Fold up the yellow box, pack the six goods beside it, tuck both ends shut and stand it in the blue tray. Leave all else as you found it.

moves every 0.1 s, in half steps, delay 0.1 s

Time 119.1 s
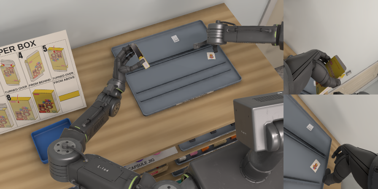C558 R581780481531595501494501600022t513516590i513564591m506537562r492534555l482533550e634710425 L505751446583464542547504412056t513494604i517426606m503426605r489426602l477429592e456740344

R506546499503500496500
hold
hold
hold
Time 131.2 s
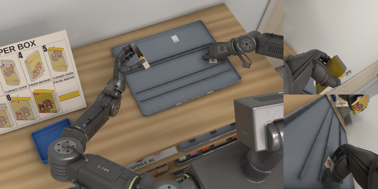C558 R582796476497594534400498497020t514517590i514562592m505537562r492534555l482533550e658727418 L505751446583464542547504412056t513494605i517426606m503426605r489427601l477429592e456740344

hold
Ri500501500
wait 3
Rt500499500
hold
Rt500502500i500498500
Rt501505500i501495500
hold
Ri501495500
Rt500500501i500499500
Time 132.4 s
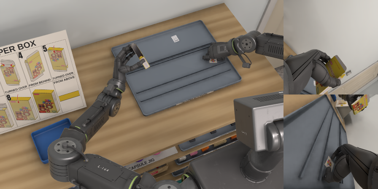C558 R582796476497594534400498497015t514520590i514559591m505537562r492534555l482533550e658727418 L505751446583464542547504412056t513494605i517426606m503426605r489427601l477429592e456740344

Rt500498500m501500499r500500499l500500499
hold
Rt500500499i500498500m500500498
Rr500500499l501500499
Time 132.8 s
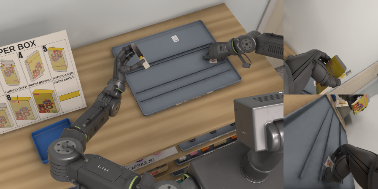C558 R582796476497594534400498497015t514520590i514558591m505537561r492534554l482533549e658727418 L505751446583464542547504412056t513494605i517426606m503426605r489427601l477429592e456740344

Rt500501500
hold
Ri500499500
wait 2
R500498498
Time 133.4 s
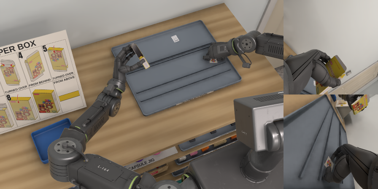C558 R582796476497594534400498497014t514520590i514557591m505537560r492534554l483533549e658727418 L505751446583464542547504412056t513494605i517426606m503426605r489427601l477429592e456740344

hold
R500496498
Rt500501500i500499500
R498494498
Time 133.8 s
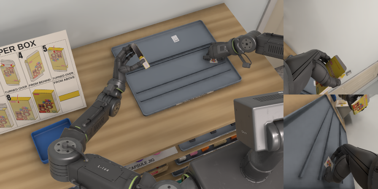C558 R583796476497594534400498497014t514521590i514556591m505537560r492534554l483533549e658727418 L505751446583464542547504412056t513494605i517426606m503426605r489427601l477429592e456740344

R499492496i500499500
R499484496t500502500i500498500m500500502r500500502l500500502
R500482498t501504500i501495500
R500486498m500500502l500500501
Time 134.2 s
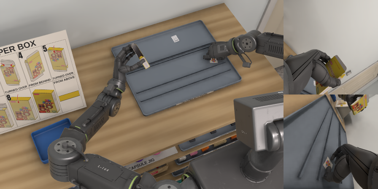C558 R582795476497594534400498497012t514522590i514555591m505537560r492534554l482533549e658726418 L505751446583464542546504412056t513494605i517426606m503426605r489427601l477429592e456740344

Rt500504500i500495500
Ri500495500
Rt500502500i500495500
Rt500502500i500495500
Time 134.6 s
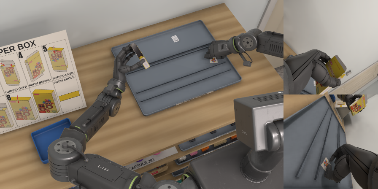C558 R582793476497594534400498497005t514526590i515550592m505536562r492534556l482533550e658726417 L505751446583464542547504412056t513494605i517426606m503426605r489427601l477429592e456740344

Rt500503501i501495500
Rt500503500i501495499
Rt500504500
R500496498t500499500i499506500
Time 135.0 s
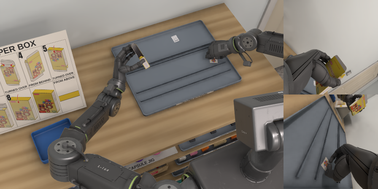C558 R582793476497594534400498497000t514529591i516544592m505536562r492534556l482533550e658726417 L505751446583464542547504412056t513494605i517426606m503426605r489427601l477429592e456740344

R500482498500502498500t500493500i498513500
R501470496501502496500t499487500i497518500
R501472496t499489501i498513500
Rt499492501
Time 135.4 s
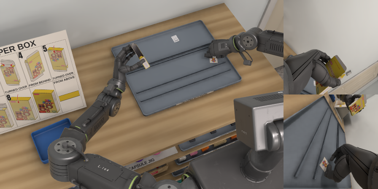C558 R583791476498594534400499498009t514524590i515555591m505537562r492534556l482533550e659725417 L505751446583464542547504412056t513494605i517426606m503426605r489427601l477429592e456740344

Rt500497500
hold
hold
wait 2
R502514498502506502500
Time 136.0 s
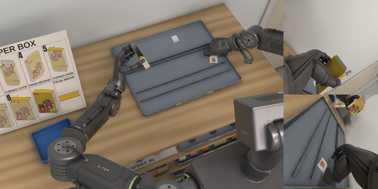C558 R583789476499594534400500498020t514517591i514562592m505537562r492534556l482533550e659724417 L505751446583464542547504412056t513494605i517426606m503426605r489427601l477429592e456740344

R504528499502510502500
R504534499502510502500
R502526498
R500514498
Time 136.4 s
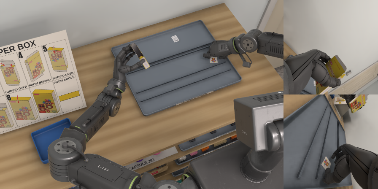C558 R583794476500594534400499502020t514517591i514562592m505537562r492534556l482533550e659725417 L505751446583464542547504412056t513494605i517426606m503426605r489427601l477429592e456740344

hold
hold
hold
Lt498477497r501505500
hold
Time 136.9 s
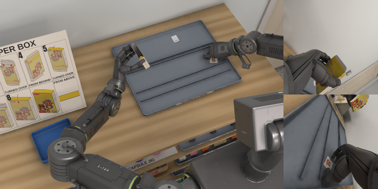C558 R583795476500594535400499503020t514517591i514562592m505537562r492534556l482533550e659726417 L505751446583464542547504412056t513494605i517426606m503426605r489427601l477429592e456740344

hold
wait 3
R500500498 Lt500477497r501504500
hold
R500502498
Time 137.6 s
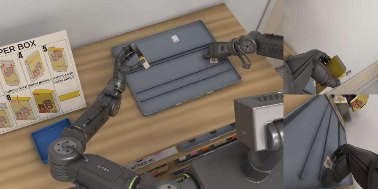C558 R583795476500594535400499503020t514517591i514562592m505537562r492534556l482533550e659726417 L505751446583464542547504412056t512494605i517426606m503426605r490426602l477429592e456740344

hold
hold
R501500496 Lt501477497r500504500
hold
hold
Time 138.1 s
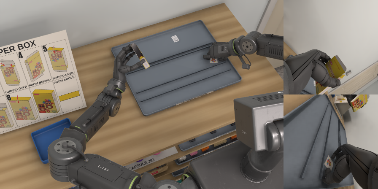C558 R583796476500594535400499503020t514517591i514562592m505537562r492534556l482533550e659726417 L505751446583464542547504412056t512494605i518426606m503426605r490426602l477429592e456740344

R498500498
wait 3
R500500498 Lt502477497
hold
R500500498500500498500
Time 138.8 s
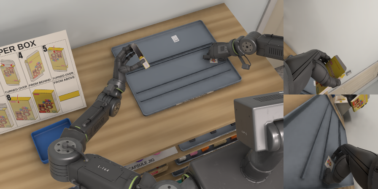C558 R583796476500594535400499503020t514517590i514562591m505537562r492534556l482533550e659726417 L505751446583464542547504412056t513494605i518426606m503426605r490426602l477429592e456740344

hold
Rt500499500
Ri500501500
hold
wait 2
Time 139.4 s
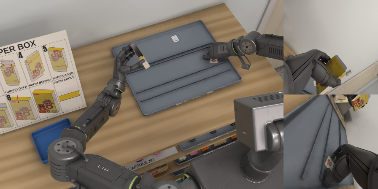C558 R583796476500594535400499503021t514516590i514562591m505537562r492534556l482533550e658726417 L505751446583464542546504412056t514494605i518426606m503426605r490426602l477429592e456740344

R498500498500502498500
Rt500501500
hold
R500500498500500498500i500501501
hold
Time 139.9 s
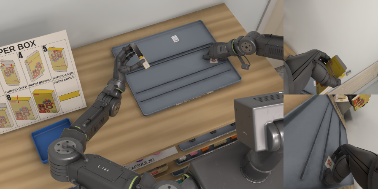C558 R583796476501594535400500504020t514517590i514562591m505537562r492534556l482533550e658725418 L505751446583464542547504412056t514494605i518426606m503426605r490426602l477429592e456740344

Lt499478497i500512500r500504500
hold
hold
R500500498500500500500i500501502
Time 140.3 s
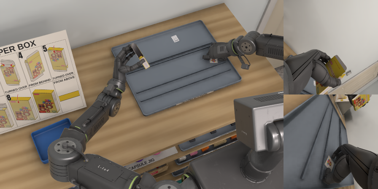C558 R583796476502594535400501504020t514517590i514562591m505537562r492534556l482533550e658725418 L505751446583464542547504412056t513494605i518426606m503426605r490426602l477429592e456740344

R500498498500500502500
R500500498
hold
Rt500499500
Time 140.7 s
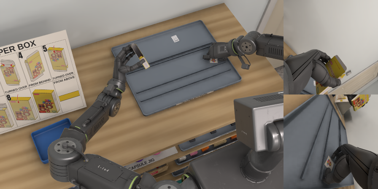C558 R583796476501594534400500504019t514517590i514562592m505537562r492534556l482533550e658726418 L505751446583464542547504412056t513494605i518426606m503426605r490426602l477429592e456740344

R500500498
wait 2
R500500498500498502500
Ri499501500
hold
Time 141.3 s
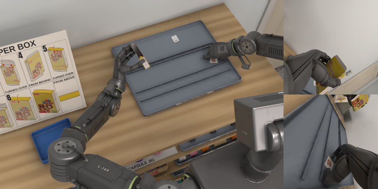C558 R583796476500594534400499503020t514517590i514562592m505537562r492534556l482533550e659726417 L505751446583464542546504412056t513494605i518426606m503426605r490426602l477429592e456740344

R500500498502500502500
hold
hold
hold
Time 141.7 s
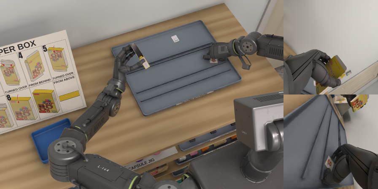C558 R583796476499594535400498503020t514517590i514562592m505537562r492534556l482533550e659726417 L505751446583464542547504412056t513494605i518426606m503426605r490426602l477429592e456740344

Rt500503500i500498500
Rt501505500i501495500
hold
Ri501495500
Rt500502500i500495500
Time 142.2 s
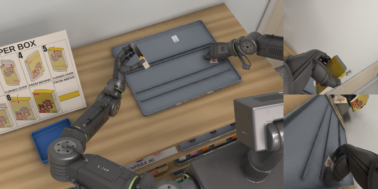C558 R583796476499594535400498503015t514520591i514558592m505537562r492534556l482533550e659726417 L505751446583464542547504412056t513494605i518426606m503426605r490426602l477429592e456740344

Rt499498500i500498500r500500499
Ri500499499m500500499r500500498l500500499
Rt500499499m500500498l500500498
Rt500502499i500498499
hold
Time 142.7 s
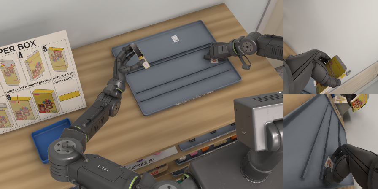C558 R583796476499594535400498503016t514519590i514557591m505537561r492534554l482533549e659726417 L505751446583464542547504412056t513494605i518426606m503426605r490426602l477429592e456740344

Rt500502500m500500499r500501499
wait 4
R498498498
hold
hold
R500496498
hold
